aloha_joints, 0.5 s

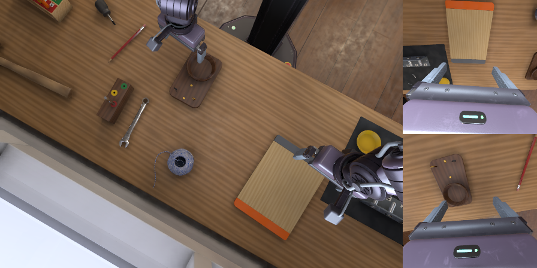R joints 0 -1 -17 103 -5 -103 22, 431 -107 124, 0 0 -100, 0 -100 0, 110. L joints 79 57 -86 82 -84 -5 114, 514 357 218, 0 0 -100, 0 -100 0, 110. Torso joints 930. Base. Camera 678 129 838, -11 -7 -99, -60 80 1
[1.375, 0.993, -1.504, 1.426, -1.458, -0.091, 1.995, 1.00, 0.000, -0.020, -0.291, 1.797, -0.087, -1.802, 0.376, 1.00, 0.930, 0.000, 0.000, 0.000]

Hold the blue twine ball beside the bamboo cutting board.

[1.375, 0.995, -1.503, 1.432, -1.459, -0.091, 1.998, 1.00, -0.002, -0.019, -0.291, 1.801, -0.087, -1.804, 0.376, 1.00, 0.930, 0.028, 0.117, 0.004]
